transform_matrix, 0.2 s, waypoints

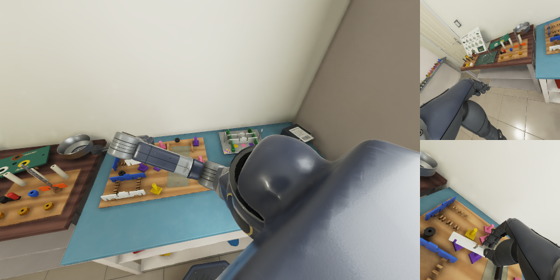R 576 -228 152, 8 -6 -99, 74 -67 10, 0, tips 14 40 124, 24 54 126, 7 55 125, -10 41 57, -22 40 52. L 354 395 343, 0 0 -100, -100 0 0, 96, tips 15 12 123, 21 -106 124, 4 -106 125, -13 -107 122, -28 -104 102. Base. Head -52 44. Camera 84 -63 662, 44 -57 -70, -79 -62 0
right matrix: 0.670 0.738 0.081 0.576 0.742 -0.667 -0.064 -0.228 0.007 0.103 -0.995 0.152; gripper: 0.000; thumb: 0.014 0.040 0.124; index: 0.024 0.054 0.126; middle: 0.007 0.055 0.125; ring: -0.010 0.041 0.057; little: -0.022 0.040 0.052
left matrix: -0.001 -1.000 -0.002 0.354 -1.000 0.001 -0.002 0.395 0.002 0.002 -1.000 0.343; gripper: 0.096; thumb: 0.015 0.012 0.123; index: 0.021 -0.106 0.124; middle: 0.004 -0.106 0.125; ring: -0.013 -0.107 0.122; little: -0.028 -0.104 0.102
base: 0.000 0.000 0.000
head: -0.906 0.769

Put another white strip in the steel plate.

right matrix: 0.669 0.739 0.075 0.563 0.743 -0.666 -0.067 -0.326 0.001 0.101 -0.995 0.151; thumb: 0.017 0.057 0.117; index: 0.022 0.044 0.123; middle: 0.005 0.048 0.122; ring: -0.011 0.043 0.056; little: -0.021 0.040 0.052
left matrix: -0.001 -1.000 -0.001 0.355 -1.000 0.001 -0.001 0.394 0.001 0.001 -1.000 0.344
